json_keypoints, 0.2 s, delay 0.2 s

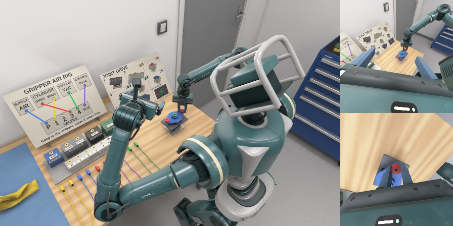R 461 -92 909, -1 -1 -100, -76 -65 1, 25. L 317 238 1285, 57 -69 -43, -81 -54 -21, 110. Base. Camera -188 565 1818, 53 -46 -71, -64 -77 2
{"right": {"points": [462.2, -91.7, 1029.1, 478.2, -77.9, 908.9, 444.1, -106.8, 909.4]}, "left": {"points": [248.2, 321.7, 1336.9, 264.1, 203.1, 1271.5, 369.9, 273.6, 1298.2]}, "base": [0.0, 0.0, 0.000]}

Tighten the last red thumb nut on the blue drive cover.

{"right": {"points": [462.0, -91.7, 1029.2, 482.8, -74.7, 909.1, 441.1, -109.8, 909.2]}, "left": {"points": [248.4, 321.9, 1336.8, 264.3, 203.2, 1271.4, 370.1, 273.8, 1298.1]}, "base": [0.1, 0.1, 0.000]}
